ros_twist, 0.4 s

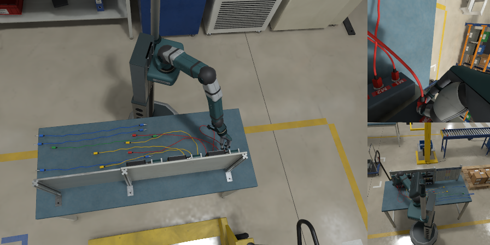R 565 -391 1083, 11 -81 -58, 82 40 -40, 0, tips 15 37 124, 16 59 126, 6 45 63. Base. Camera 219 -981 2802, 2 38 -92, 97 21 11

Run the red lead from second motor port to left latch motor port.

twist: {linear: {x: -0.002, y: 0.008, z: 0.002}, angular: {x: 0.01, y: 0.01, z: 0.01}}
gripper: {position: 0.005}
thumb: {thumb_x: -0.010, thumb_y: -0.085, thumb_z: 0.035}
index: {index_x: -0.017, index_y: 0.093, index_z: 0.040}
middle: {middle_x: 0.000, middle_y: 0.000, middle_z: 0.000}
cmd_vel: {linear: {x: 0.000, y: 0.000}, angular: {z: -0.003}}
